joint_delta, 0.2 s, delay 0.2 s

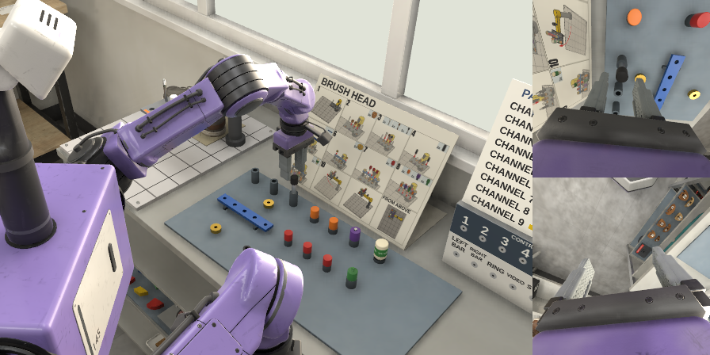R joints 150 52 57 121 -17 -109 93, 380 -189 333, 0 0 -100, 0 100 0, 94. L joints 123 11 -52 87 64 -65 80, 427 589 117, 0 0 -100, -71 -70 0, 40. Torso joints 748. Base. Camera 398 -591 1001, -3 79 -61, 100 3 0

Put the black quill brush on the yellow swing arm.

R500501500500501499500500 L469498513494522518490500 B500500500
